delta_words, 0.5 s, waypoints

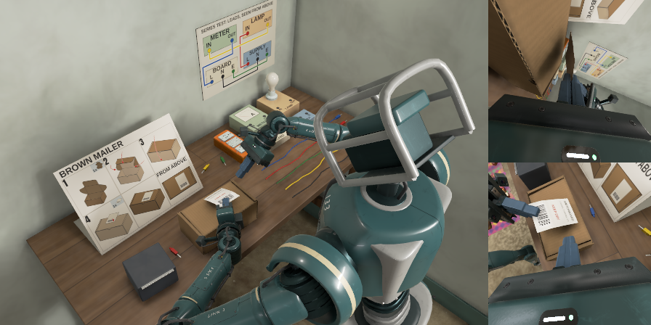R -28 911 938, -57 75 -34, -51 0 86, 0. L -72 931 830, -9 18 98, -14 -98 17, 0. Base. Camera 1072, -1 68 74, 100 2 0

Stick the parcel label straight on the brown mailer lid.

R left 37 down 7 near 20 open 1 L right 3 down 19 near 1 tipaway 0 close 1 B500500500
